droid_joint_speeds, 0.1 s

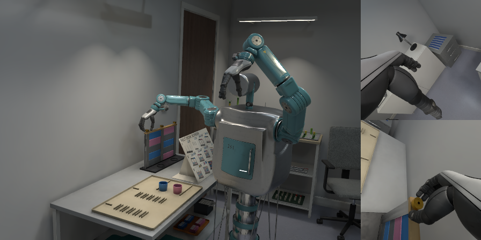R joints 84 133 -81 88 117 -60 -34, 153 -710 283, 0 0 -100, 96 -28 0, 36, tips 15 21 124, 21 72 126, 4 72 125. L joints 131 26 -63 70 79 -115 42, 478 184 624, 0 0 -100, -100 0 0, 96, tips 15 12 123, 21 -106 124, 4 -106 125. Torso joints 348. Base. Camera 1499 912 750, -70 -69 -18, -70 71 4

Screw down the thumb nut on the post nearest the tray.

[0.23, -0.67, 0.11, -1.17, 0.38, -1.39, -1.96, 0.62, 0.000, 0.000, 0.000, 0.000, 0.000, 0.000, 0.000, 0.000, 0.000, -0.01, 0.00, 0.00, -0.01, 0.00, 0.01, -0.01, 0.00, 0.000, 0.000, 0.000, 0.000, 0.000, 0.000, 0.000, 0.000, 0.000, 0.000, 0.000, 0.000, 0.00]
